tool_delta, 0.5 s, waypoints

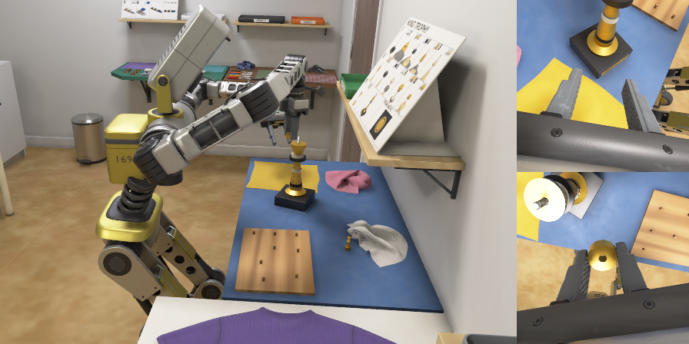R 111 472 1361, -1 100 0, 39 0 -92, 30. L 98 577 1585, 23 64 -73, -95 0 -30, 47. Base. Camera 751, 1 41 91, 100 -2 0

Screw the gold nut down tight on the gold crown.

R559443509499501472493 L500500500500500500500 B500500500
